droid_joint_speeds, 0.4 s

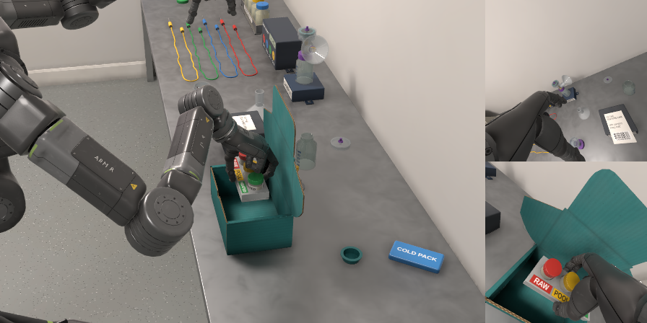R joints 39 42 -48 111 23 -90 66, 488 -236 133, 0 0 -100, 94 -34 0, 54, tips 15 11 124, 24 80 125, 6 80 125, -10 42 56, -22 41 51. L joints 73 18 -42 82 36 -99 37, 602 129 356, 0 0 -100, -100 0 0, 96, tips 15 12 123, 24 -105 124, 6 -106 125, -10 -40 66, -21 -39 60. Torso joints 372. Base. Camera -165 -1276 1009, 43 70 -57, 85 -52 0

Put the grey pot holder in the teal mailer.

[-0.04, 0.01, -0.07, -0.05, -0.05, 0.11, 0.08, 0.59, 0.000, 0.000, 0.000, 0.000, 0.000, 0.000, 0.000, 0.000, 0.000, 0.000, 0.000, 0.000, 0.000, 0.000, 0.000, 0.00, 0.00, 0.00, 0.00, 0.00, 0.00, 0.00, 0.00, 0.000, 0.000, 0.000, 0.000, 0.000, 0.000, 0.000, 0.000, 0.000, 0.000, 0.000, 0.000, 0.000, 0.000, 0.000, 0.001, 0.000, 0.000, 0.000]
